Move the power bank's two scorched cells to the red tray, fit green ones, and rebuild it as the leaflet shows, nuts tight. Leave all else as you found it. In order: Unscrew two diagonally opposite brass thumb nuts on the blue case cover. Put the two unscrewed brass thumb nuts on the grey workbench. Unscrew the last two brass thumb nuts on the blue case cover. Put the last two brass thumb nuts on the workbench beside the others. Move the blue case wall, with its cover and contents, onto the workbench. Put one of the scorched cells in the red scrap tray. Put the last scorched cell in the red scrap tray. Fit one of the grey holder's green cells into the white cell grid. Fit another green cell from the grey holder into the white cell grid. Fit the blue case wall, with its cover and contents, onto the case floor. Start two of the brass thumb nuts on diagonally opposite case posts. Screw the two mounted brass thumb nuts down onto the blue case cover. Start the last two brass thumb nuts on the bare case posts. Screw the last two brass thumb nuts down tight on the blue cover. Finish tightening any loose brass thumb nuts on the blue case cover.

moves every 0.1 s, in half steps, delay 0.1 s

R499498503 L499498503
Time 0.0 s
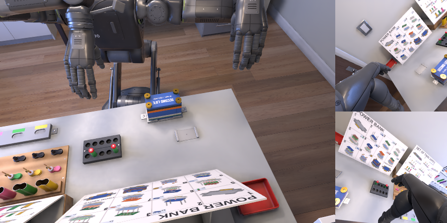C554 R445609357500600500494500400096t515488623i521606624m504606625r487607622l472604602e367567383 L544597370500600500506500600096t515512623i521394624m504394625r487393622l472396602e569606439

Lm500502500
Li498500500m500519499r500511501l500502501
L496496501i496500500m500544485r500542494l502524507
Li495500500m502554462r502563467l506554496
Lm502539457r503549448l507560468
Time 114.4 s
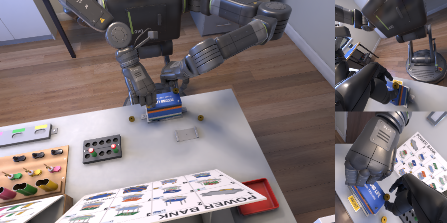C554 R479638360500600500549500413014t515526624i515568625m507543574r490540566l478539559e408540402 L503638375500600500575501434014t515474624i515432626m506457574r490460566l479461560e578597405

R499504503500566500500e523528461 L498504501499566498500
R499510503500554500500e526530462 L499510503499554498500
R499514503500536500500e518530465 L499514503500534500500
R501514502500520500500e510526472 L499514503500518500500
R499514503e507522480 L499514503499508498500
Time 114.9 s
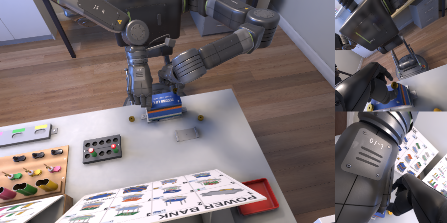C554 R479640360501600500505500400014t515526624i515568625m507543574r490540566l478539559e412547393 L503640375499600500539501408014t515474624i515432626m506457574r490460566l479461560e568598398

R499508503501502502500e501514487 L501508502499504498500
hold
hold
hold
R500498500497498499500t501504500i500496500e495508493 L498498501500496500500t500496500i500506500
R500498500497494499500e487514488 L498498501500494500500
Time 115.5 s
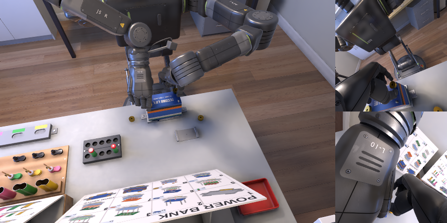C554 R479642360500600500503500400014t515526624i515568625m507543574r490540566l478539559e412550390 L503642375500600500537500407014t515474624i515432626m506457574r490460566l479461560e567599398

R499500503500492500500t500504500i500496500e483518485 L498498501500492500500t500496500i500506499
R499498503500492500500t500503500i500496500e484518487 L499498503500492500500t500496500i500501499
R499498503500490500500t500503500i500496500 L501498502500490500500t500499500i501505499
R498498501500486500500t500502500i500497499 L501496502498486501500t500493498i501511497m500500498r500500498l500499498
R498498501500472500500t500508498i501491497m500500498r500500498l501501499 L499496503498472501500t501486496i502518495m500500497r500500497l501500497
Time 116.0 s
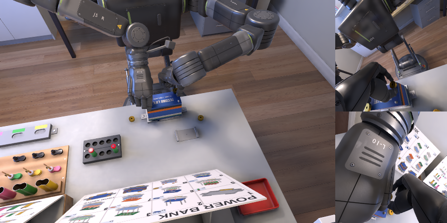C554 R479642360500600500510500400008t515530624i515563626m507543574r490540566l478539559e408553387 L503642375500600501543500410009t515470625i515436626m506456574r490460566l479461560e568599398

R499498503500458500500t501515495i503485495m500500497r500500497l501500497 L498498501500458500500t502484495i503519494m500500497r500500497l501500497
R499498503500442500500t501516495i503484495m500500497r500500497l501500497e444520499 L498498501500442500500t502483495m500500497r500500497l501499497e542494529
R501498502500432500500t501516495i503483495m500500497r500500497l501500497 L500496500500432500500m500500497r500500497l501500497
R501498502500428500500m500500497r500500497e427546490 L501496502500426500500m500500497r500500497l500500498
R499498503500426500500m500500497r500500497l500500498 L501498502501426502500t503483494m500500497r500500497l500500498
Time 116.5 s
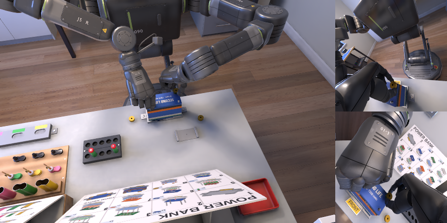C554 R479642359500600500550500413006t516532624i516562625m507543571r490540562l479539556e396557387 L503642375501600500576500435007t514469624i516439625m507456570r490460562l479460555e577598404

R499498503500428500500i502484494m500500497r500500497l500500498e444554488 L501498502498428501500e548486545
R499498503500430500500e453562484 L501496502498432501500t504483494m500500497r500499497l500499498
R499498503499430498500m500500497r500501498l500501498e456584477 L499496503500432500500
R498498501499430498500 L499498503500430500500t505483495m500500497
R498498501500428500500m500500497r500501498 L501498502500428500500i502516494m500499498r500499499l500499499
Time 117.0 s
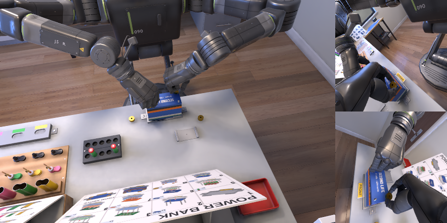C554 R479642360500600500592500460006t515531624i516562625m507544566r490540559l479540553e382574383 L503642375500600500600500494006t514469624i516439625m507456565r490459557l479460552e589595416

R499498503500426500500 L501496504498428501500e516458535
R499500503500424500500m500501498r500501499l500501499 L501498504500426500500
R499498503498424501500 L499498503500426500500m500499499r500499499l500499499
R498498501498424501500 L499498503500424500500
R500500500500424500500m500501500r499501499e552526473 L499498503500424500500
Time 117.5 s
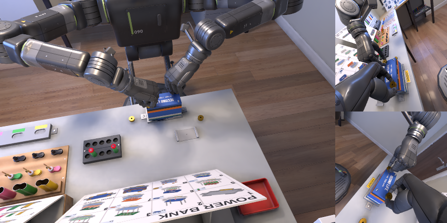C554 R479642360500600500597500525006t516532624i516562625m507544563r490541557l478541551e383590376 L503642375500600500582500557007t515469624i515439625m507455563r490458556l478459551e592584423

R500498500500424500500 L501498502499424498500
R499498503498424501500 L501498502499424498500e462464474
R499500503498426501500 L501498502499424498500
R498498501499426503500e571506482 L499498503502426499500
R498498501501426502500 L499498503502424499500
